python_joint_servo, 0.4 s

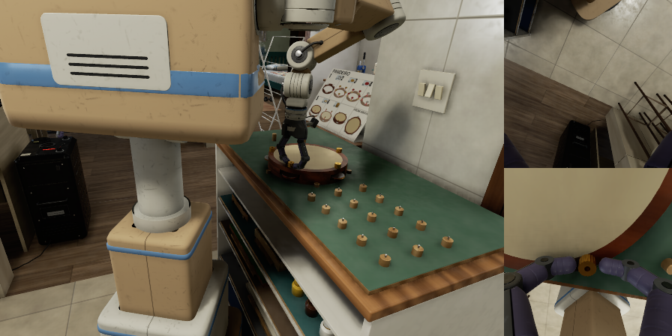R joints 93 40 -125 121 -59 -15 -54, 288 -278 936, 0 0 -100, -76 -65 0, 22, tips 0 -20 130, 0 19 131. L joints 100 55 -116 134 -73 -8 137, 265 321 1004, 0 0 -100, -87 49 0, 126, tips 0 101 126, 0 -101 129. Torso joints 637. Base. Camera -556 -279 1290, 91 13 -40, 15 -99 3
right.servo_j([1.620, 0.690, -2.186, 2.111, -1.036, -0.260, -0.945])
right.gripper.move(0.022)
right.move_thumb(0.000, -0.020, 0.130)
right.move_index(0.000, 0.019, 0.131)
left.servo_j([1.742, 0.959, -2.016, 2.342, -1.277, -0.143, 2.397])
left.gripper.move(0.126)
left.move_thumb(0.000, 0.101, 0.126)
left.move_index(0.000, -0.101, 0.129)
torso.move(0.637)
base.move(0.000, 0.000, 0.000)

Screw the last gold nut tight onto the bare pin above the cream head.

right.servo_j([1.617, 0.684, -2.191, 2.103, -1.029, -0.259, -1.866])
right.gripper.move(0.023)
right.move_index(0.000, 0.020, 0.131)
left.servo_j([1.723, 0.960, -2.006, 2.335, -1.279, -0.153, 2.392])
left.move_thumb(0.000, 0.102, 0.126)
torso.move(0.641)
